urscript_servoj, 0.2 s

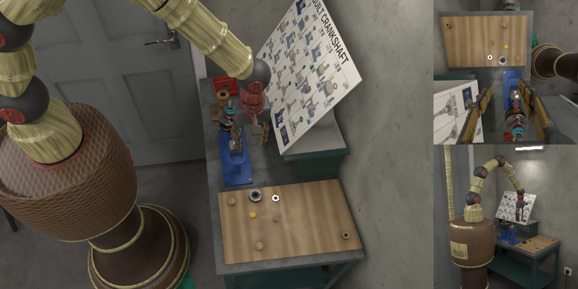R joints 20 21 32 89 0 39 -94, 569 -198 275, -1 1 -100, -96 28 1, 62. Torso joints 375. Base. Camera 302 -709 1096, 17 55 -82, 92 -39 -7
servoj([0.3558, 0.3690, 0.5621, 1.5469, 0.0073, 0.6726, -1.6445])
rq_move(135)
set_torso([0.375])
set_base([0.000, 0.000, 0.0000])

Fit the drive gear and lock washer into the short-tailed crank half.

servoj([0.4022, 0.4492, 0.5877, 1.5039, -0.0048, 0.6030, -1.6810])
set_base([0.000, 0.000, -0.0001])
